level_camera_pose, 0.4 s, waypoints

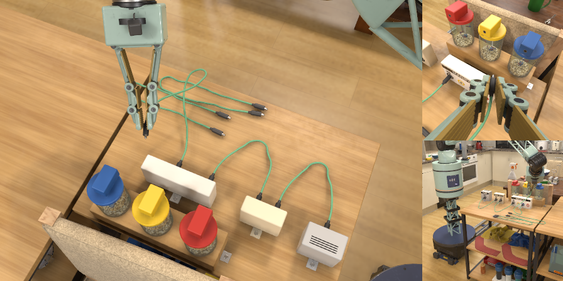R -171 846 468, 1 71 -70, -100 1 -1, 11. Base. Camera 1795, -3 90 44, 100 3 0
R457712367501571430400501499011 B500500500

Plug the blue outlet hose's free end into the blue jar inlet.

R450711357478572434405500531000
